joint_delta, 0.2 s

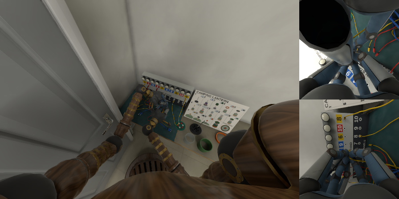R joints -3 -19 -25 110 -84 -72 -53, 540 -236 175, 70 -69 -21, 39 61 -70, 1, tips 0 -13 178, 12 0 174, 1 7 177, -7 1 174. L joints -13 21 -19 88 51 -86 -36, 574 -248 183, -14 -73 -66, -32 67 -67, 0, tips 0 10 181, 9 -3 183, -3 -8 183, -10 2 184. Torso joints 511. Base. Head -10 54. Camera 106 -14 946, 57 -11 -81, -18 -98 0

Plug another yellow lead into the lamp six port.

R500500501499499500501499t500520487i481500487m499473480r521499484 L501500500500500497500501t500504496i503503495m503499493r501498492 E500500
